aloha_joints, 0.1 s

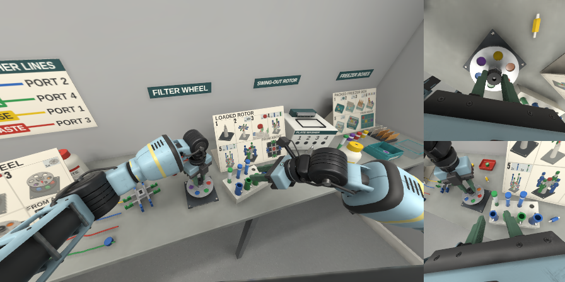R joints 48 61 -43 133 -120 61 19, 417 -186 199, 52 49 -70, 69 -73 0, 42. L joints 74 10 -72 76 -116 97 103, 488 25 86, -1 -1 -100, 67 -74 0, 30. Torso joints 515. Base. Camera 102 -5 593, 79 -5 -61, -6 -100 0
[1.297, 0.172, -1.251, 1.323, -2.020, 1.685, 1.789, 0.28, 0.837, 1.072, -0.758, 2.330, -2.096, 1.066, 0.334, 0.38, 0.515, 0.000, 0.000, 0.000]

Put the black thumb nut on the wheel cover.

[1.315, 0.182, -1.288, 1.328, -1.989, 1.654, 1.494, 0.00, 0.838, 1.072, -0.757, 2.330, -2.096, 1.066, 0.333, 0.38, 0.514, 0.000, 0.000, 0.000]
